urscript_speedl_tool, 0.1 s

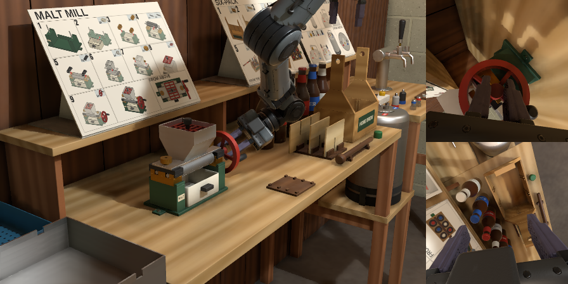R 450 158 1846, -3 100 0, 65 2 -76, 94. L 32 442 1314, -81 48 -32, 58 69 -43, 23. Base. Camera 1332, 0 30 95, 100 0 0

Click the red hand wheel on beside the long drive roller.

speedl(in_tool([0.000, 0.000, 0.000, 0.00, 0.00, 0.00]), a=5) # right
rq_move(0) # right
speedl(in_tool([-0.026, 0.001, 0.029, 0.00, 0.00, 0.00]), a=5) # left
rq_move(254) # left
set_base([0.000, -0.002, -0.01])
